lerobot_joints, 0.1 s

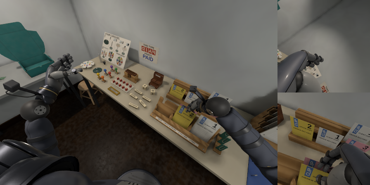R joints 36 40 -43 118 28 -89 85, 527 -163 177, 5 34 -94, 88 -45 -11, 12, tips 15 33 124, 24 59 126, 6 60 125, -10 41 61, -22 40 55. L joints -10 13 47 139 58 -41 68, 430 405 438, 83 -53 16, -51 -85 -13, 96, tips 15 12 123, 21 -106 124, 4 -106 125, -13 -107 122, -28 -104 102. Torso joints 772. Camera 126 22 683, 65 19 -74, 28 -96 0
{"right_j1.pos": 35.8, "right_j2.pos": 39.8, "right_j3.pos": -43.3, "right_j4.pos": 118.0, "right_j5.pos": 28.3, "right_j6.pos": -88.8, "right_j7.pos": 84.7, "right_grip.pos": 13, "right_thumb_x.pos": 14.7, "right_thumb_y.pos": 32.7, "right_thumb_z.pos": 124.4, "right_index_x.pos": 23.8, "right_index_y.pos": 59.4, "right_index_z.pos": 125.6, "right_middle_x.pos": 6.4, "right_middle_y.pos": 60.3, "right_middle_z.pos": 125.2, "right_ring_x.pos": -10.1, "right_ring_y.pos": 40.7, "right_ring_z.pos": 61.3, "right_little_x.pos": -21.6, "right_little_y.pos": 39.9, "right_little_z.pos": 55.5, "left_j1.pos": -10.2, "left_j2.pos": 13.0, "left_j3.pos": 47.0, "left_j4.pos": 139.2, "left_j5.pos": 58.1, "left_j6.pos": -40.8, "left_j7.pos": 68.2, "left_grip.pos": 100, "left_thumb_x.pos": 15.0, "left_thumb_y.pos": 12.0, "left_thumb_z.pos": 123.1, "left_index_x.pos": 21.1, "left_index_y.pos": -105.6, "left_index_z.pos": 124.2, "left_middle_x.pos": 4.0, "left_middle_y.pos": -106.2, "left_middle_z.pos": 125.3, "left_ring_x.pos": -12.6, "left_ring_y.pos": -106.9, "left_ring_z.pos": 121.5, "left_little_x.pos": -28.1, "left_little_y.pos": -104.4, "left_little_z.pos": 102.2, "t1.pos": 772.1}

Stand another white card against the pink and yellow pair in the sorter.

{"right_j1.pos": 38.9, "right_j2.pos": 41.4, "right_j3.pos": -40.7, "right_j4.pos": 114.6, "right_j5.pos": 32.4, "right_j6.pos": -87.5, "right_j7.pos": 80.2, "right_grip.pos": 15, "right_thumb_x.pos": 14.8, "right_thumb_y.pos": 31.7, "right_thumb_z.pos": 124.4, "right_index_x.pos": 23.8, "right_index_y.pos": 61.1, "right_index_z.pos": 125.7, "right_middle_x.pos": 6.4, "right_middle_y.pos": 61.4, "right_middle_z.pos": 125.2, "right_ring_x.pos": -10.1, "right_ring_y.pos": 40.7, "right_ring_z.pos": 65.3, "right_little_x.pos": -20.6, "right_little_y.pos": 38.9, "right_little_z.pos": 59.5, "left_j1.pos": -10.1, "left_j2.pos": 12.9, "left_j3.pos": 46.9, "left_j4.pos": 139.3, "left_j5.pos": 57.9, "left_j6.pos": -40.8, "left_j7.pos": 68.3, "left_grip.pos": 100, "left_thumb_x.pos": 15.0, "left_thumb_y.pos": 12.0, "left_thumb_z.pos": 123.1, "left_index_x.pos": 21.1, "left_index_y.pos": -105.6, "left_index_z.pos": 124.2, "left_middle_x.pos": 4.0, "left_middle_y.pos": -106.2, "left_middle_z.pos": 125.3, "left_ring_x.pos": -12.6, "left_ring_y.pos": -106.9, "left_ring_z.pos": 121.5, "left_little_x.pos": -28.1, "left_little_y.pos": -104.4, "left_little_z.pos": 102.2, "t1.pos": 772.1}
